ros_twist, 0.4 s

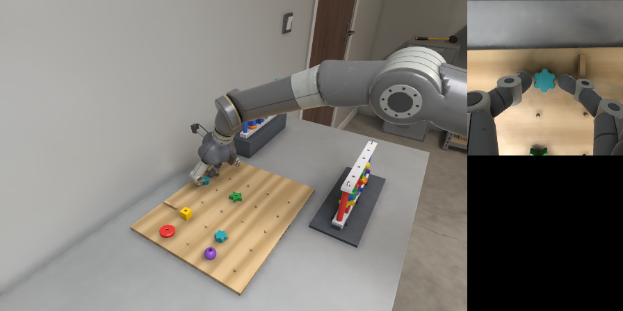R 908 -117 40, 38 -7 -92, -17 -99 0, 34, tips 0 -30 176, 30 124 157, 0 27 178, -30 125 157. Base. Camera 469 536 595, 40 -76 -52, -88 -47 1

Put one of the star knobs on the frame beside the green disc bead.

twist: {linear: {x: 0.000, y: 0.000, z: -0.013}, angular: {x: 0.00, y: 0.00, z: 0.00}}
gripper: {position: 0.010}
thumb: {thumb_x: 0.000, thumb_y: 0.018, thumb_z: -0.003}
index: {index_x: 0.000, index_y: -0.016, index_z: 0.014}
middle: {middle_x: 0.000, middle_y: -0.025, middle_z: -0.005}
ring: {ring_x: 0.000, ring_y: -0.017, ring_z: 0.015}
cmd_vel: {linear: {x: 0.000, y: 0.000}, angular: {z: 0.000}}
